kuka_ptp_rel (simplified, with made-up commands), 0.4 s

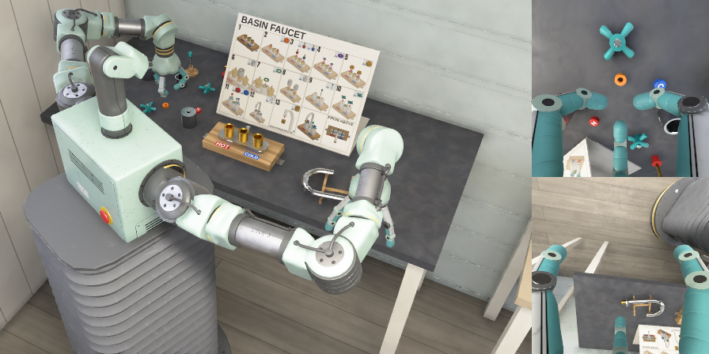R joints 129 77 -108 108 -126 134 72, 376 -454 1107, 0 0 -100, 0 100 0, 142, tips 0 -82 147, 71 41 147, -71 41 147. L joints 95 68 -108 93 -116 91 94, 465 463 906, 0 0 -100, -12 99 0, 36, tips 0 26 133, 23 -13 133, -23 -13 132. Torso joints 379. Base. Camera -464 -991 2205, 49 51 -71, 74 -67 3

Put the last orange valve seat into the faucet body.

L: PTP_REL {A1 -2.50, A2 1.69, A3 -0.14, A4 1.57, A5 -0.31, A6 -3.00, A7 1.00}
L: GRIP(36.3)
